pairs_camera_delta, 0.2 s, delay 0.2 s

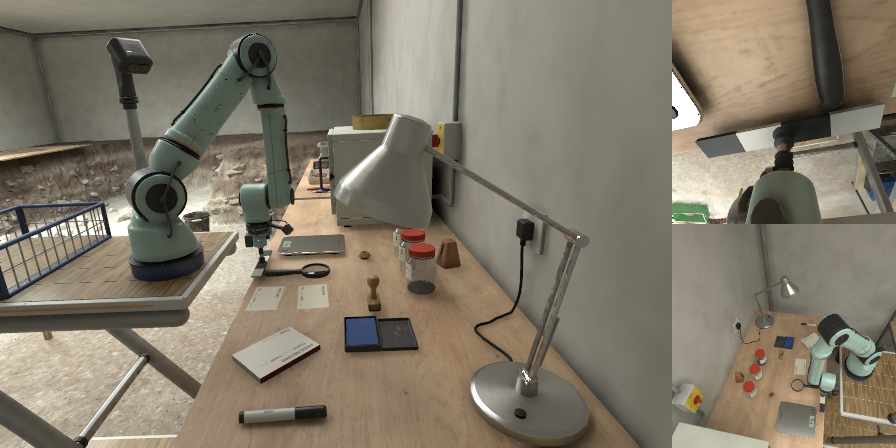R -221 115 1187, 5 96 29, 0 29 -96, 0. Camera 469, -5 -96 -29

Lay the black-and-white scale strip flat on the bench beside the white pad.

position x=+45 y=-49 z=-42 rotation rx=+0.2 ry=-3.2 rz=-1.0
